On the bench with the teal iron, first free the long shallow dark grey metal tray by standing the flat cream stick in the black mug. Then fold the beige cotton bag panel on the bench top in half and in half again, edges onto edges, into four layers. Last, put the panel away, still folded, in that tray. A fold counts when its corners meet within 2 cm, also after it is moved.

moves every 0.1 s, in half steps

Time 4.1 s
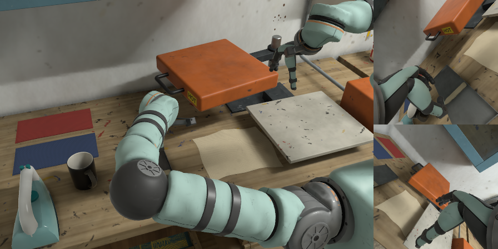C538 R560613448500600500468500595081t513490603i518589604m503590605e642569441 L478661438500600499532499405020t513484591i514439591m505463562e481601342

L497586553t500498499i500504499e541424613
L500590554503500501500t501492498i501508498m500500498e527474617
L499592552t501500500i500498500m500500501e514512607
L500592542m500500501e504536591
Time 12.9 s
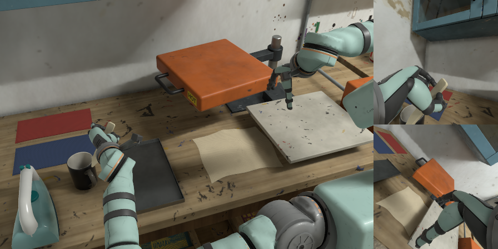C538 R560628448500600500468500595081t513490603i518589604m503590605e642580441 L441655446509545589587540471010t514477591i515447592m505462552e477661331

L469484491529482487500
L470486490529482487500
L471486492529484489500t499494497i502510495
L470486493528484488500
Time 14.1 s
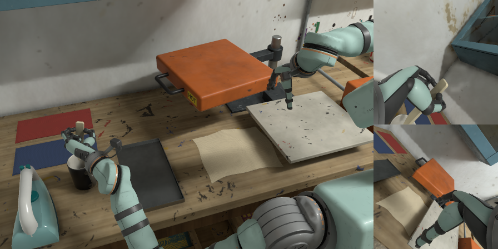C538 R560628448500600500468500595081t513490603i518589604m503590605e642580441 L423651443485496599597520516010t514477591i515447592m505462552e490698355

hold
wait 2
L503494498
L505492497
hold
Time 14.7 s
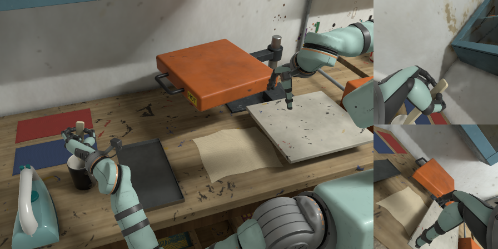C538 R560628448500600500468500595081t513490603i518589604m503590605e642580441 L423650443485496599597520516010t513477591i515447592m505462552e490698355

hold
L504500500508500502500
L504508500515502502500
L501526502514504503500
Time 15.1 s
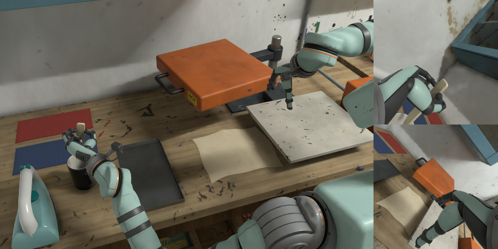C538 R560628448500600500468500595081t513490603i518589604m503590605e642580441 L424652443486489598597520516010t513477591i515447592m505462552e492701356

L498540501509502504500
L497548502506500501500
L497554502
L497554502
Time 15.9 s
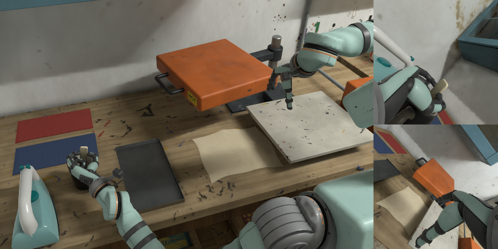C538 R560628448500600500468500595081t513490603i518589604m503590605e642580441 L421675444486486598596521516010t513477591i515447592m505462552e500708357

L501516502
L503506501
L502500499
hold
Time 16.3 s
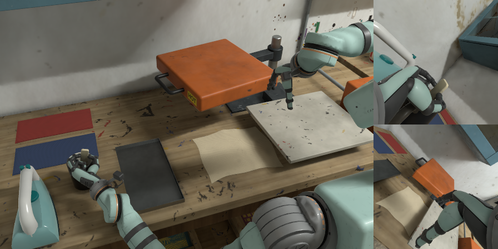C538 R561628448500600500468500595081t513490603i518589604m503590605e642580441 L421676445486486598596521516010t513477591i515447592m505462552e500709358

hold
hold
hold
Lt499496497i501508496
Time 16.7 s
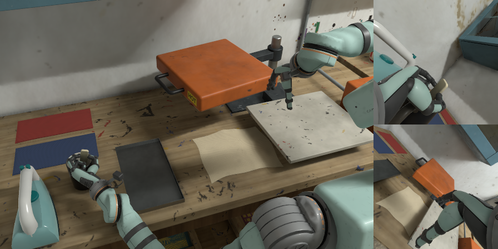C538 R560628448500600500468500595081t513490603i518589604m503590605e642580441 L421677445486486598596521516010t513477591i515447592m505462552e500708358

Lt500499499i501503499
Lt500501500i500499500
Lt500502500i500499500
Lt500503500i500498500
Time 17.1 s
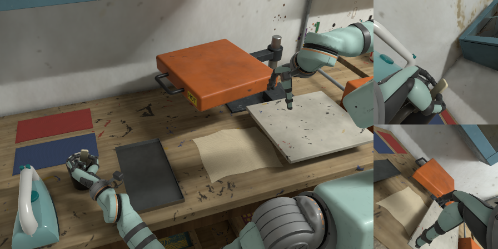C538 R560628448500600500468500595081t513490603i518589604m503590605e642580441 L421677445486486598596521516012t513478591i515445592m505462552e500709358

Lt500503500i500498500
Lt500506500i499493500m500500502
Lt499510500i498489499m500501505
Lt500507500
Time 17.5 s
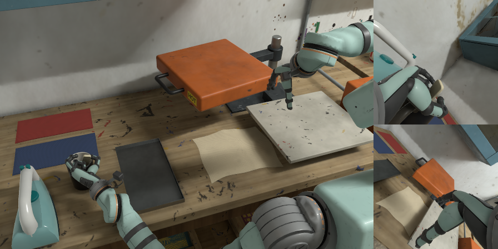C538 R560628448500600500468500595081t513490603i518589604m503590605e642580441 L421677445486486598596521516024t512487591i514437591m505463556e500709358

Lm500500505
Li500498500m500500505
hold
Lm500500503
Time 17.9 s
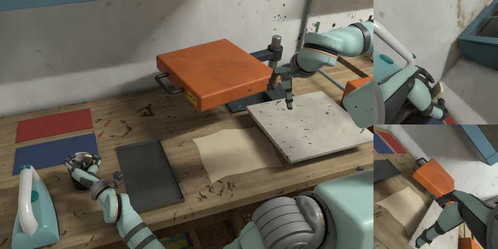C538 R560628448500600500468500595081t513490603i518589604m503590605e642580441 L421677445486486598596521516028t513488591i513434591m505463561e500709358

hold
hold
hold
hold
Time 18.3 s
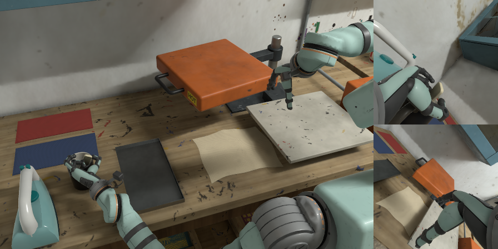C538 R560628448500600500468500595081t513490603i518589604m503590605e642580441 L421677445486486598596521516028t513488591i513434591m505463562e500709358

L504478495
L505458490
L506442482
L506432475e475478475
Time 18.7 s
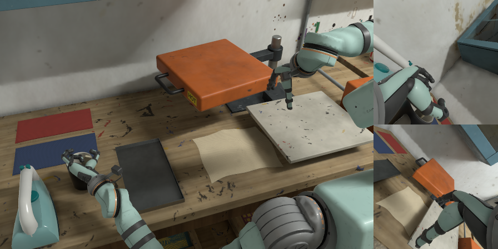C538 R560628448500600500468500595081t513490603i518589604m503590605e642580441 L421667442486486598597520516028t513488591i513434591m505463562e499707356

L508436463e477476462
L508446455e484480458
L508460460e490486464
L507472470e496490474
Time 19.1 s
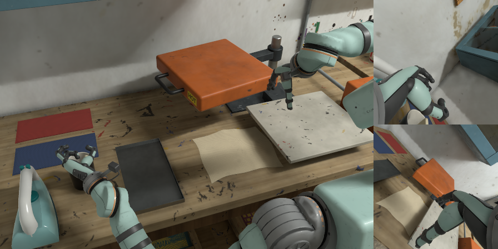C538 R560628448500600500468500595081t513490603i518589604m503590605e642581441 L422658434486486598597520516028t513488591i513434591m505463562e495703347

L504484483e497494488
Le499498498
L503496498
hold
L504496500
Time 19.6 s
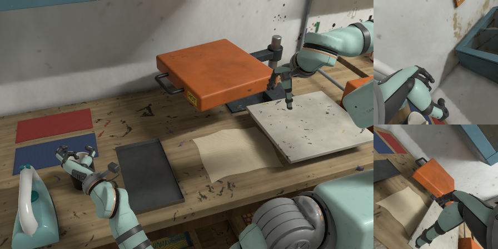C538 R560628448500600500468500595081t513490603i518589604m503590605e642580441 L423657432486486598597521516028t513488591i513434591m505463562e495702345

L512490512498504501500
L533474546494514506500
L565456587488524512500e468472532
L602442621481534519500e457458545
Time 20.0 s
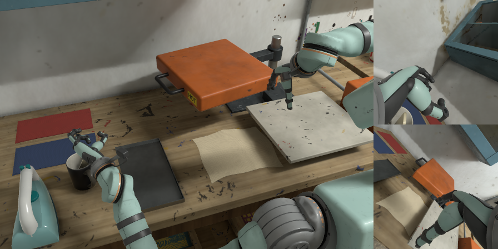C538 R560628448500600500468500595081t513490603i518589604m503590605e642580441 L433650447500492600596527502028t513488591i513434591m505463562e491699349

L642436640473544528500e443434549
L673444640462550537500e437412550
L692466622453552545500e438392548
L694498590445550555500e443374537
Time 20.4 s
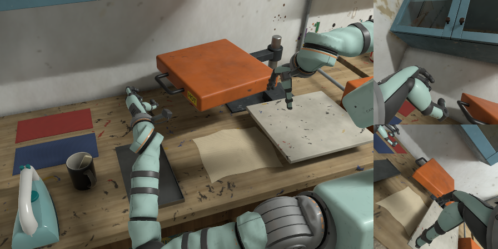C538 R560628448500600500468500595081t513490603i518589604m503590605e642580441 L467642473530521593581546464028t513488591i513434591m505463562e479682361

L672532552437546562500e452360525
L633562510431540563500e464352510
L583580470427532561500e479354492
L533586440430522557500e493364476
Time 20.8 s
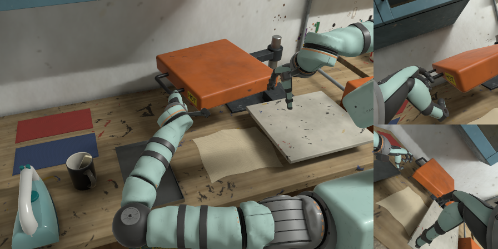C538 R560628448500600500468500595081t513490603i518589604m503590605e642580441 L497660475526580553538542418028t513488591i513434591m505463562e471652363

Re497502502 L494580414433514548500e503382467
L473566402439508538500e513404464
L464548403447504528500e515428460
L465534411456500520500e515450467
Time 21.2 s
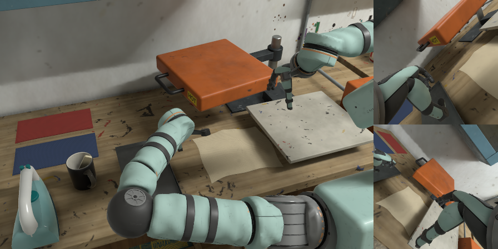C538 R560628448500600500468500595081t513490603i518589604m503590605e642581441 L490674453504599514526513404028t513488591i513434591m505463562e474630354

L473522430468498513500e512468474
L487510456480500505500e507484484
L496502482
hold
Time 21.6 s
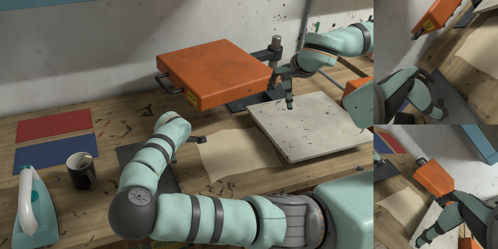C538 R560628448500600500468500595081t513490603i518589604m503590605e642581441 L486677445500600502526502404028t513488591i513434591m505463562e476625350

L502496499
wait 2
L503496498t501500502i500498503m500501502
Lt501505508i500492510m499498515
Lt503513513i502484513m499485533
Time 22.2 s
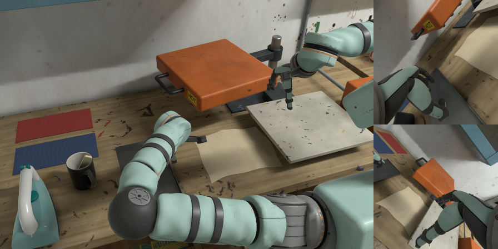C538 R560628448500600500468500595081t513490603i518589604m503590605e642581441 L486677445500600502526502404028t513489592i513432593m505464564e476625350

Lt501519510i503483509m498457539
Lt499517505i504487503m499454528
Li502494500m499462510
Lt498504499i502498500m500481500
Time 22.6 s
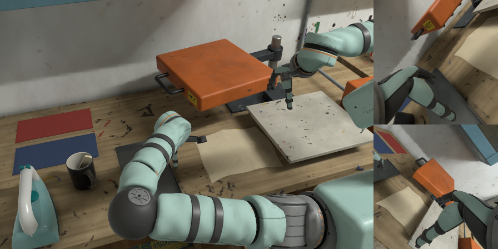C538 R560628448500600500468500595081t513490603i518589604m503590605e642581441 L486677445500600502526502404079t514509604i516412604m503423606e476625350

hold
R504498500t500501501i500499501m500498500 L504496500t499497501i501502501m500500499
R508516509t500507501i500493501m500493500 L516504511t500492501i500507501m500508500
R514538522501502502500t500511501i500488501m500488500 L536514527t500491501i500512501m500512500
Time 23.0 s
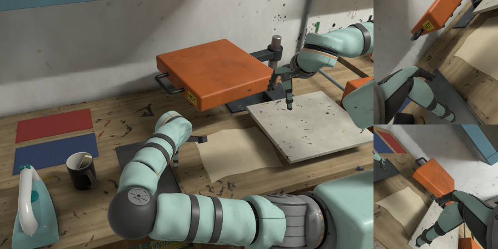C538 R561630449500600500468500595081t513492604i518586605m503587605e642581442 L488678446500600502526502404081t512507604i518414605m503414605e475626351

R520560540t500514501i500490500m500488500 L556524545i500505500m500506500
R526576550500504500500t500505500i500494499m500490500 L570530558t500496500i500504500m500505500
R528584553t500505500i500500499m500495500 L575534562499500503500i500501500m500501500
R528586553503502501500t500503500i500497500m500497500 L575534562t500493501i500505501m500503500
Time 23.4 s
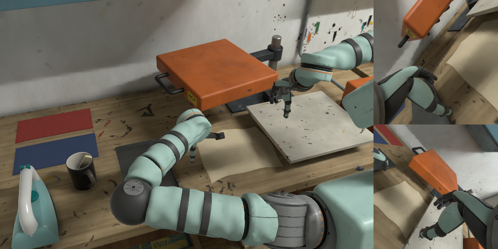C538 R565647459500600500471500596060t513503605i518576606m503574605e645588451 L501685458499600501526501404065t513500605i518422606m503422605e472639369

R527586552503504501500t500505500i500498500m500499500 L573538561t500498500i500502500m500501500
R526584550503504501500t500501500i500500499m500499500 L567544555t500495500i500503500m500502500
R520584551t500502500i500500499m500499500 L549544542t500502499i500498499m500500501
R511582552501502502500t500499500i500499500 L528540527t500502500i500499500m500499500
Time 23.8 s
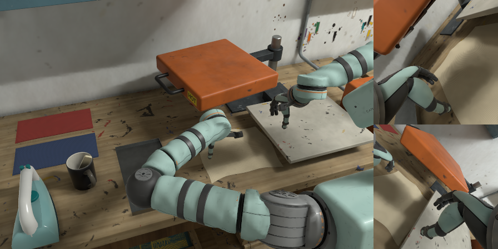C538 R570664470500600502473498596055t513506605i518574605m503573605e647598459 L514694470499600501526501404059t513495605i518425606m503424605e476651388

R498568543t500499500 L513524513i500499500m500499500
R490548530t500499500 L506506501t500501500
R492524514 L502498496
R499506503
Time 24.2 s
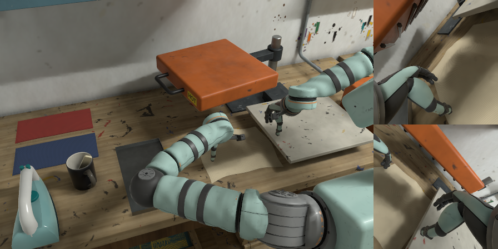C538 R569678479499600502474498596055t513506605i518573605m503573605e644605464 L517699472499600501526501404062t512498605i518423606m503423605e477654390

hold
hold
hold
hold
R502494499
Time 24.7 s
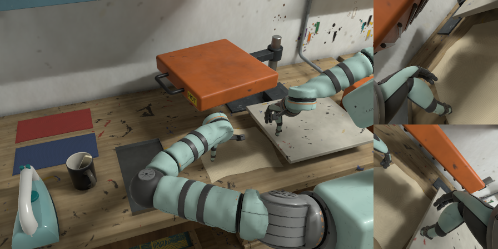C538 R569678479499600502473498596055t513506605i518573605m503573605e644605464 L516699472499600501526502404062t512498605i518423606m503423605e477654390

R503492498 L502496499
hold
L502496499
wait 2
L506508499
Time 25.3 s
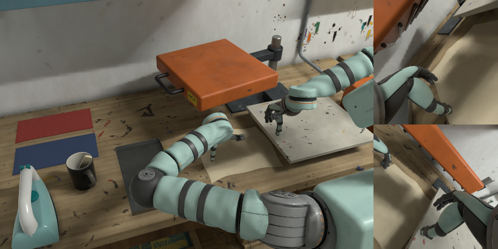C538 R569678479499600502473498596055t513506605i518573605m503573605e645605464 L516699472499600501526502404062t512498605i518423606m503423605e477654390

L509518499502500499500
L507520500
L504518500
L502514499
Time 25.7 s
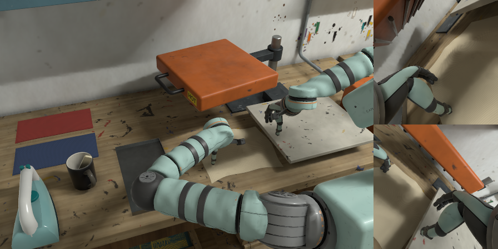C538 R569678479499600502473498596055t513506605i518573605m503573605e645605464 L517703473500600502526502404062t512498605i518423606m503423605e477657390

L502512499
hold
hold
Lm500501500
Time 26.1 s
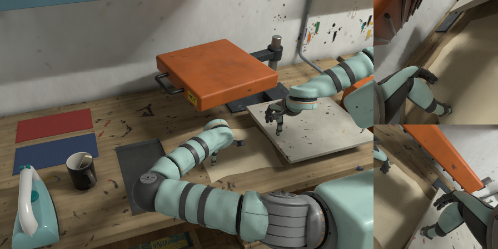C538 R569678479499600502473498596055t513506605i518573605m503573605e645605464 L517704473500600502526502404063t512498604i518423606m503423605e477657390

Lt501500500
Lt501496500i500502500m500503500
Lt501491500i500507500m500508500
L501506497t501487500i500511500m500512500
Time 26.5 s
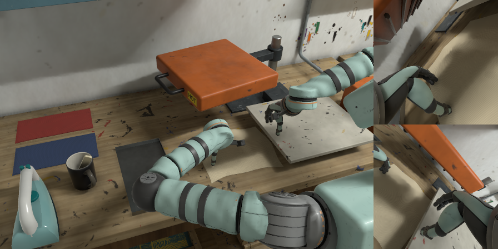C538 R569678479499600502473498596055t513506605i518573605m503573605e645605464 L517704473500600502526502404058t512497604i518427606m503427605e477657390

Lt501486500i500511499m500512500
Lt501487500i500511499m500512500
Lt501500500i500512500m500512500
Lt501498500i500504500m500503500
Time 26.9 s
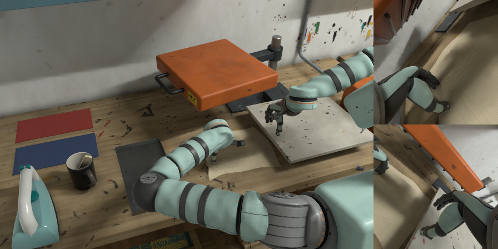C538 R569678479499600502473498596055t513506605i518573605m503573605e645605464 L517704473500600502526502404038t512492604i518441605m503441605e477657390

Lt501490500i500502500
Lt502482498i500505498m500502499
Lt502478497i500508498m500504499
Lt502481497i500508498m500505499
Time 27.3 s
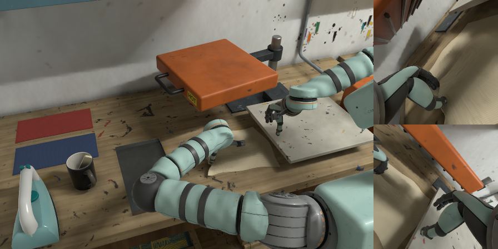C538 R569678479499600502473498596055t513506605i518573605m503573605e645605464 L517704472500600502526502404021t513478603i518447603m503442604e477658390

Lt501487498i500506499m500505499
Lt501491499i500505500m500505500
L502504499t501493499i500505499m500505500
Lt501492499i500506499m500505500
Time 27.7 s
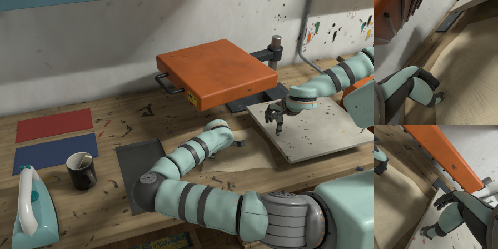C538 R569678479499600502473498596055t513506605i518573605m503573605e645605464 L517705473499600502526502404010t513471602i518451603m503447604e477658390

Lt501492498i499506498m500505499
L501506497t501492498i499506499m500505499
Lm501505499
hold
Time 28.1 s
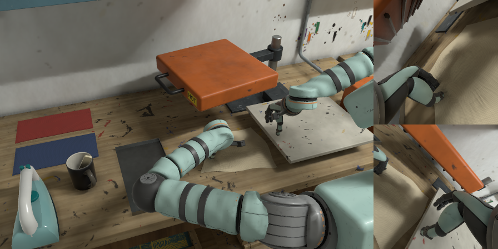C538 R569678479499600502473498596055t513506605i518573605m503573605e645605464 L517705473499600502526502404007t513470603i517452604m504451604e477658390

Lt500495499i500505499m500503500
Lt500497500i500503500
Lt500499500i500502500m500501500
Lt500500501i500501500m500501500
hold
Li500502500
L501506497t500499500
Lm500502500
L501504497i500503499
Lm500502500
L501502497i500503499
L502500496
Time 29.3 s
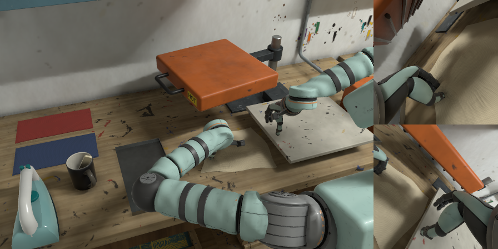C538 R569678479499600502473498596055t513506605i518573605m503573605e645605464 L517704473500600502526502404007t513471604i517452605m503452605e477658390

hold
L501500497t500498499
R499498498 L501498497
R485506502 L498492497
R468514505 L494484494
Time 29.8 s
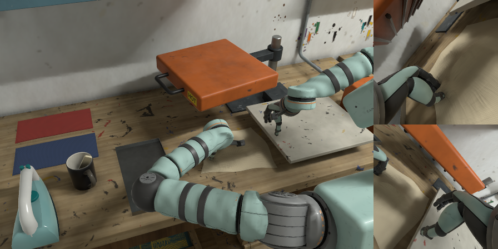C538 R568679479499600502473498596055t513506605i518573605m503573605e643606464 L517704472499600502526502404006t513471603i517453604m503452605e477657390

R460516508500502500500 L486480492t500498500
R460518508 L479480489m500501500
R466528506500500500500 L476482487
R474536504 L476486487i500502500
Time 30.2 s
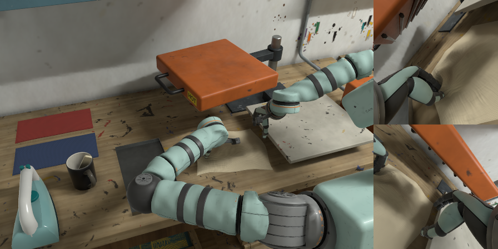C538 R559684481500600501474499597055t513506605i518573605m503573605e634611464 L512700471500600502526502404004t513470603i517454604m503453605e475654386

R482542504 L481490488t500498500m500501500
R490546506 L485492491
R493544504 L492496495m500501500
R497538502 Lt500498500i500502500m500502500
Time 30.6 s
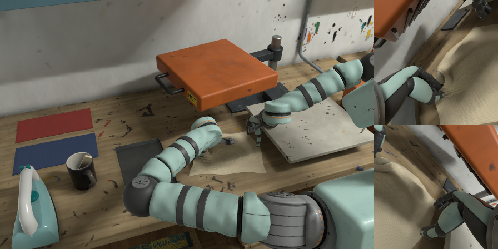C538 R555694483500600501474499597055t513506605i518573605m503573605e629618465 L508699469500600502526502404002t513469604i517455605m503454605e474652382

R500522500
Lt500497499i500503499
Li500503499m500502499
Lt500497499
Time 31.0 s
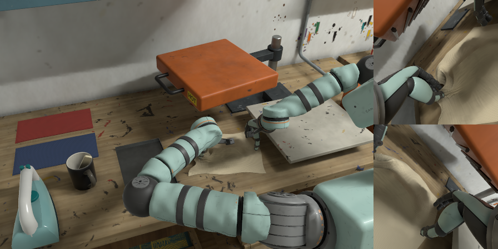C538 R555698483500600502474498597055t513506605i518573605m503573605e628620465 L508699469500600502526502404001t513469604i518456605m503456605e474652382

hold
Li500503499
hold
Lt500496499
R503500493500504500500
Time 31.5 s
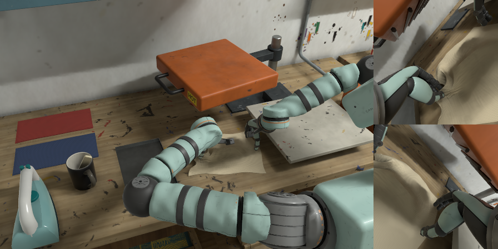C538 R555697483500600502474498597055t513506605i518573605m503573605e628620465 L508699469500600502526502404001t513469604i518456605m503456605e474652382

R503506486500508500500
R502508485500510500500 Lt500497499
R502510485501510502500
R503514489
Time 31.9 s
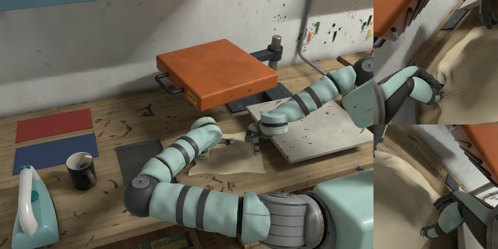C538 R554700480499600502481498598055t513506605i518573605m503573605e625620464 L508699469500600502526502404001t513469604i518456605m503456605e474652382

R504518495500502500500
R503518498
R502516499
R502508499
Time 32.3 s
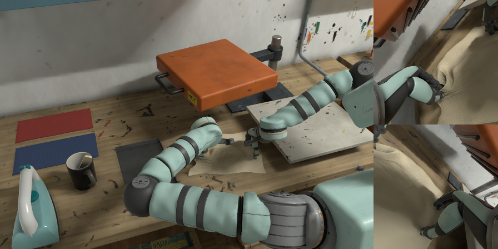C538 R555704480500600502482498598055t513505605i518573605m503573605e624623464 L508699469500600502526502404001t513469604i518456605m503456605e474652383

hold
Rt500501500
hold
hold
hold
R503502498
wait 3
Rt500505500i500495500m500495500
Rt500511500i500490500m500489500
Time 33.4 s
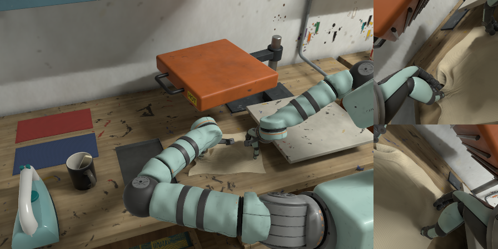C538 R555704479499600501482499598052t513506604i518570605m504570605e624623464 L508699469500600502526502404001t513469604i518456605m503456605e474652383

Rt500512500i500488500m500488500
Rt500512500i500488500m500488500
Rt501511500i500489500
Rt501511500i500494500m500495500
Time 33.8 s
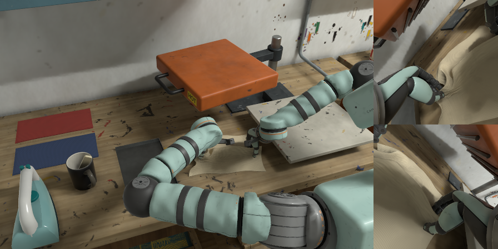C538 R555704479499600501482499598030t512515605i518557606m504558605e624623464 L508699469500600502526502404001t513469604i518456605m503456605e474652383

Rt501503500i500498500m500499500
Rt501508498i500494498m500495499
Rt502514496i500489497m500493498
Rt502517496i500488497m500492498
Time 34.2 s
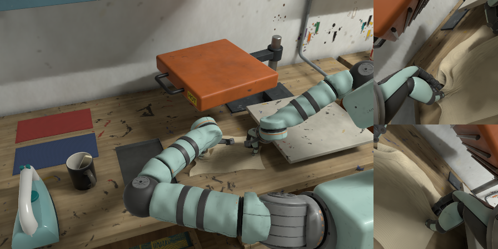C538 R555705479500600501482499598011t513526603i518548604m504551604e624623464 L508699469500600502526502404001t513469604i518456605m503456605e474652383

hold
Rt500508498i499495498m500496499
Rt500504499i499496499m500497500
R503500498t500500501i500498500m500499501
Rt500498501i500499501
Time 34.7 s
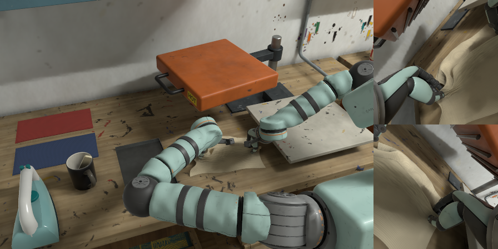C538 R555705480499600502482498598002t513532602i517545604m504547604e624624464 L508699469500600502526502404001t513469604i518456605m503456605e474652382

Rt500497501
hold
R502502499t500497502i500500501m500500501
Rt500497502i500501501
hold
Ri501500500m500499500
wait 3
Rt500501500i499498500m500499500
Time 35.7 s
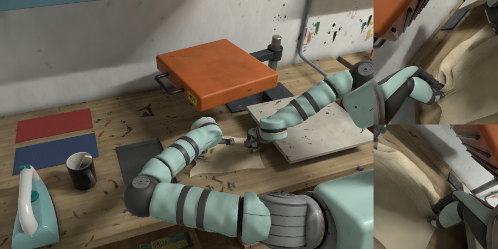C538 R555704480499600502482498598002t513530604i518544605m504545605e624624464 L508699469500600502526502404001t513469604i518456605m503456605e474652383

R503502498i499497500m500498500
hold
R503500498t500502500i500497499m500498500
R503500498i500497499m500498500
hold
R503498498
Rt500501500
